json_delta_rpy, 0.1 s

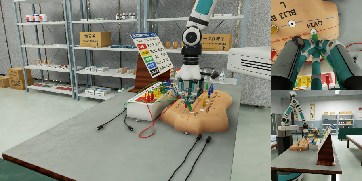R 281 286 112, 0 0 -100, 40 92 0, 4, tips 0 -12 146, 7 -1 145, 6 7 147, -7 7 147, -8 -3 146. Base. Camera -458 756 395, 91 -30 -27, -32 -95 -1

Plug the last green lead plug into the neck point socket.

{"arm": {"position": {"x": -1.3, "y": -3.6, "z": 0.2}, "grip": 0.00, "thumb": {"thumb_x": 0.0, "thumb_y": 1.1, "thumb_z": -0.6}, "index": {"index_x": -1.5, "index_y": 0.8, "index_z": -1.0}, "middle": {"middle_x": -0.4, "middle_y": -1.3, "middle_z": -0.6}, "ring": {"ring_x": 0.9, "ring_y": -0.8, "ring_z": -0.6}, "little": {"little_x": 1.1, "little_y": 0.6, "little_z": -0.6}}}
